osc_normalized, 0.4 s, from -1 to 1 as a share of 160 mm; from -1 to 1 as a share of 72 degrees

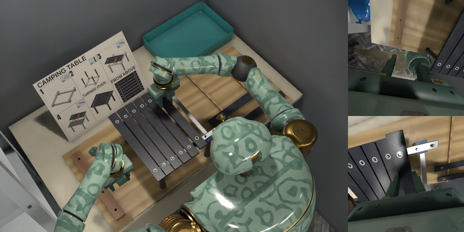R 524 -55 232, 0 1 -100, -2 -100 -1, 33. L 354 268 259, 0 -1 -100, -2 -100 1, 50. Base. Camera -177 406 1557, 41 -29 -86, -62 -78 -3

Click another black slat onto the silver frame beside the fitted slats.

[-0.009, -0.018, -0.065, 0.005, 0.004, -0.006, 0.58, 0.000, 0.000, 0.000, 0.000, 0.000, 0.000, 0.10, 0.000, 0.000, 0.000]
